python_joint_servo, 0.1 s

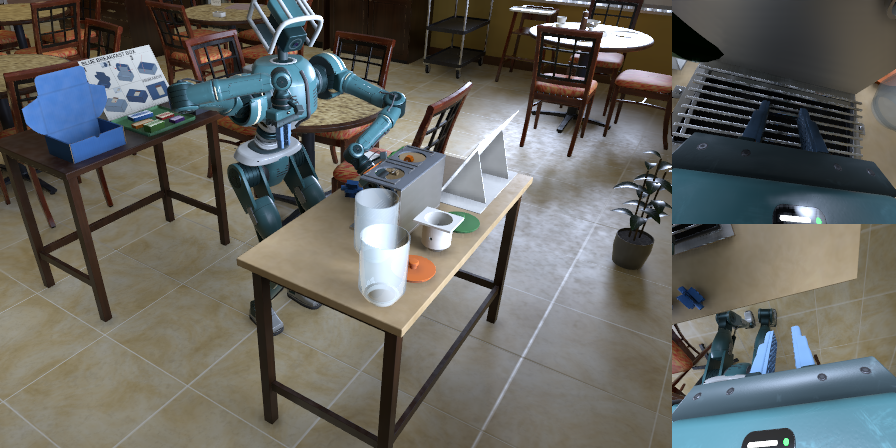R joints 141 68 -117 125 -63 97 -134, 330 -279 307, 0 0 -100, 15 -99 0, 22. L joints 79 12 -107 93 -154 81 -73, 552 18 72, 76 12 -64, 15 -99 0, 39. Torso joints 353. Base. Camera 1598 -1403 1009, -58 63 -51, 73 68 1
right.servo_j([2.468, 1.181, -2.040, 2.174, -1.101, 1.700, -2.346])
right.gripper.move(0.022)
left.servo_j([1.376, 0.209, -1.868, 1.631, -2.685, 1.421, -1.277])
left.gripper.move(0.039)
torso.move(0.353)
base.move(0.000, 0.000, 0.000)

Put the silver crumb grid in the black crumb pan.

left.servo_j([1.364, 0.202, -1.876, 1.618, -2.700, 1.416, -1.268])
left.gripper.move(0.000)
